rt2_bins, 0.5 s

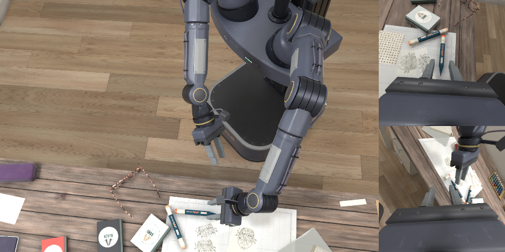R 529 308 142, 20 72 -66, 84 22 50, 36. L 644 414 70, 49 -46 -74, -69 -73 0, 36. Camera 798 672 1342, -20 -39 -90, -79 61 -8

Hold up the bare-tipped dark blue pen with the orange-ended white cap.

0 128 128 128 128 128 128 171 139 116 95 128 129 128 171
